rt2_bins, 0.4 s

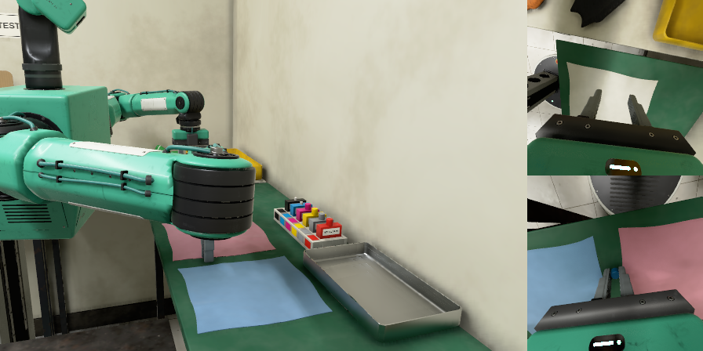R 396 -98 16, 0 0 -100, -23 97 0, 15. L 339 409 95, 0 0 -100, 97 22 0, 50. Base. Camera 409 -997 428, 12 96 -25, 99 -11 2

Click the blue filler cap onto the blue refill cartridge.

0 128 128 133 128 127 128 243 128 128 128 128 128 128 140 128 128 128
